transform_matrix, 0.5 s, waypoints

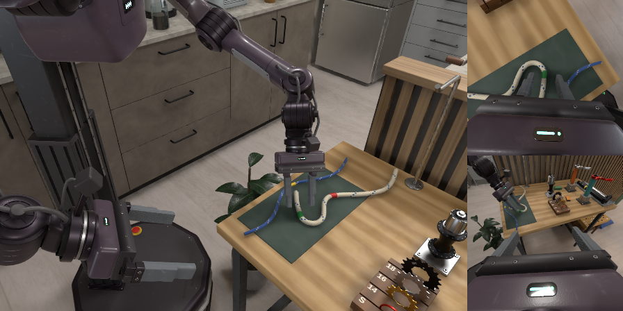R 286 -443 224, 83 33 -46, 42 -90 13, 110. L 519 -165 43, 7 -53 -85, -99 -14 0, 44. Camera 391 -772 643, -4 79 -61, 100 5 0
right matrix: 0.371 0.424 0.826 0.286 0.299 -0.897 0.326 -0.443 0.879 0.126 -0.460 0.224; gripper: 0.110
left matrix: 0.117 -0.991 0.068 0.519 -0.839 -0.136 -0.527 -0.165 0.531 0.005 -0.847 0.043; gripper: 0.044

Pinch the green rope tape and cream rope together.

right matrix: 0.370 0.424 0.826 0.285 0.300 -0.896 0.326 -0.444 0.879 0.127 -0.459 0.224
left matrix: 0.091 -0.994 0.056 0.523 -0.843 -0.107 -0.527 -0.178 0.530 0.001 -0.848 0.019; gripper: 0.004
